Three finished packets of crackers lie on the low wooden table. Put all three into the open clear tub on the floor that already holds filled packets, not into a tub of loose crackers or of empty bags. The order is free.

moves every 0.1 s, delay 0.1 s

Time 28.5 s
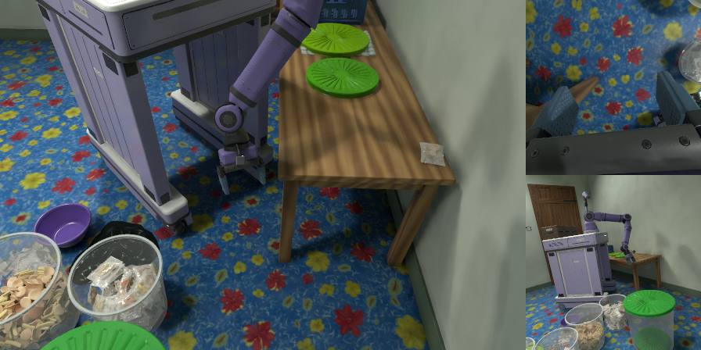C545 R487683422515591461407500464094e533552477

R555487510497488499500e515486531
R554488511498488498500e513487528
R555488511498488498500
R553489512498488498500
R553489513498488498500
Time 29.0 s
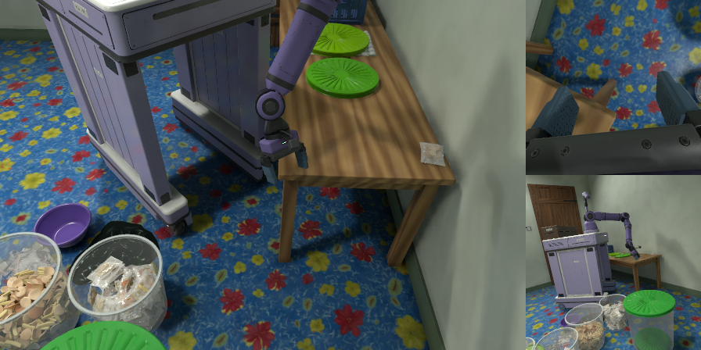C545 R520676428527588462419500442094e541544494

R553489513498488498500
R554489514498488498500e506492523
R553489514498489498500
R553490515498489498500
R554491515498488497500
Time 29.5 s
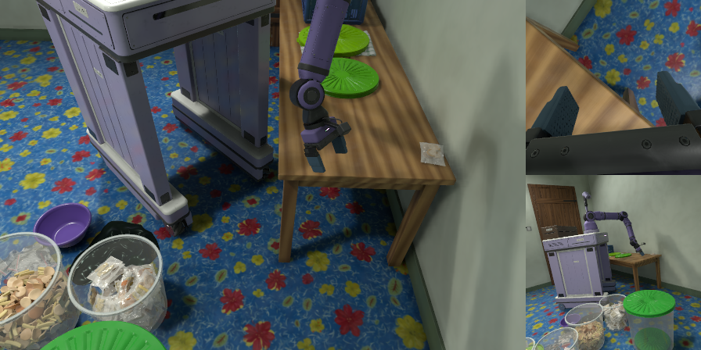C545 R550671435538586466434500425094e544539505

R554491516498488497500
R554491516498488497500
R553491516498488497500e501499508
R553492517499488498500e501501506
R553493518499489498500e500502503
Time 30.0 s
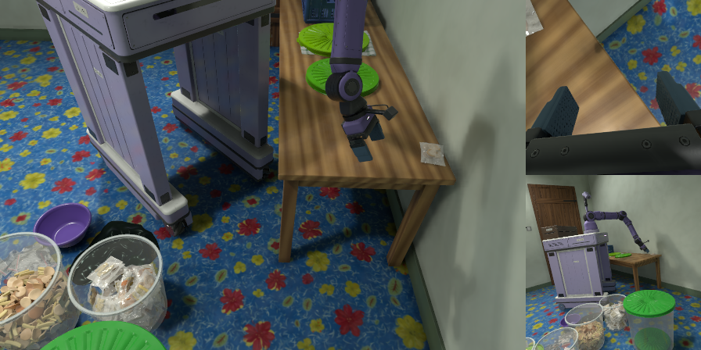C545 R579667443549583473452500412094e546536511

R553495518499490497500e500503500
R552496519499492497500e499506497
R551497518500493498500e499508494
R552499519500494499500e498512490
R549504518500496499500
